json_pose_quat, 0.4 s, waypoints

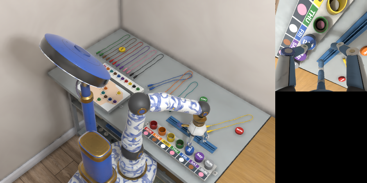R 332 -183 74, -1 1 -100, 99 13 -1, 61, tips 0 -39 147, 33 19 147, -33 19 147. Base. Camera -616 -625 1487, 52 46 -73, 68 -74 2
{"arm": {"position": [0.332, -0.183, 0.074], "rotation": [0.006, -0.661, -0.751, 0.000], "gripper": 0.061, "thumb": [0.000, -0.039, 0.147], "index": [0.033, 0.019, 0.147], "middle": [-0.033, 0.019, 0.147]}, "base": [0.000, 0.000, 0.000]}

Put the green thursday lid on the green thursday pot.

{"arm": {"position": [0.468, -0.116, 0.081], "rotation": [0.006, -0.661, -0.751, 0.001], "gripper": 0.088, "thumb": [0.000, -0.052, 0.147], "index": [0.045, 0.026, 0.147], "middle": [-0.045, 0.026, 0.147]}}
